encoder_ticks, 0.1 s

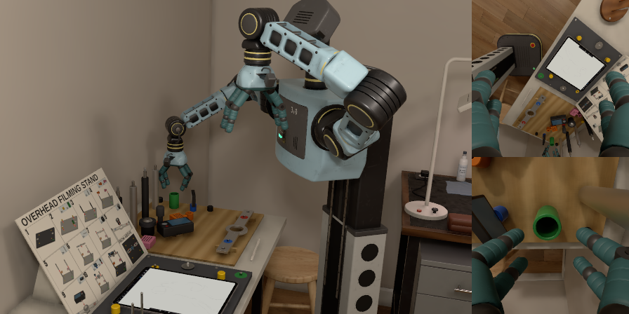R joints 85 98 -115 97 -93 60 -148, 324 -545 91, 1 0 -100, 84 -55 1, 54, tips 18 -35 131, 19 35 131, -19 35 131, -19 -35 131. L joints 153 61 -107 116 -46 111 59, 312 234 513, 0 0 -100, 100 0 0, 112, tips 19 66 131, 19 -66 131, -19 -66 131, -19 66 131. Torso joints 744. Base. Camera 753 1418 820, -31 -91 -29, -95 31 4
3016,3162,745,3146,987,2735,369,54,18,-35,131,19,35,131,-19,35,131,-19,-35,131,3785,2742,826,3370,1529,3305,2718,112,19,66,131,19,-66,131,-19,-66,131,-19,66,131,744,0,0,2048

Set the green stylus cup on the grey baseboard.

2988,3129,714,3115,1005,2680,365,54,18,-35,131,19,35,131,-19,35,131,-19,-35,131,3784,2742,826,3370,1528,3305,2718,112,19,66,131,19,-66,131,-19,-66,131,-19,66,131,744,0,0,2048
